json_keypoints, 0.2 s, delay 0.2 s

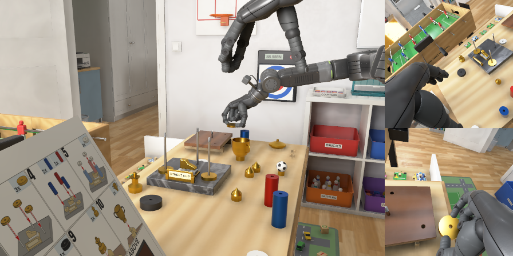R 391 -660 798, 27 20 -94, 59 -80 0, 21, tips 17 21 107, 17 71 108, 6 44 67, -10 40 60, -21 40 54. L 448 25 1081, -9 -11 -99, -82 58 0, 96, tips 15 12 123, 21 -106 124, 4 -106 125, -13 -107 122, -28 -104 102. Base. Camera 596 604 1125, -4 -97 -25, -100 5 0
{"right": {"points": [358.5, -684.2, 911.0, 379.3, -643.5, 798.1, 403.6, -676.3, 798.2], "thumb": [16.6, 21.4, 106.5], "index": [16.7, 70.9, 107.8], "middle": [6.2, 43.7, 67.5], "ring": [-9.7, 40.1, 59.7], "little": [-21.3, 39.6, 54.1]}, "left": {"points": [458.5, 38.3, 1199.6, 400.8, 58.2, 1081.1, 495.6, -8.7, 1080.5], "thumb": [15.1, 12.0, 123.1], "index": [21.1, -105.7, 124.2], "middle": [4.0, -106.2, 125.3], "ring": [-12.5, -106.9, 121.6], "little": [-28.1, -104.4, 102.2]}, "base": [0.0, 0.0, 0.000]}

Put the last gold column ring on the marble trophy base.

{"right": {"points": [392.6, -615.0, 962.6, 417.1, -579.8, 849.8, 432.9, -600.3, 849.8], "thumb": [16.6, 24.2, 105.4], "index": [17.3, 66.0, 106.5], "middle": [6.2, 44.7, 64.1], "ring": [-10.6, 41.9, 57.5], "little": [-21.3, 40.6, 52.1]}, "left": {"points": [458.6, 38.3, 1199.5, 401.0, 58.2, 1081.0, 495.7, -8.7, 1080.4]}, "base": [0.0, -0.1, 0.000]}
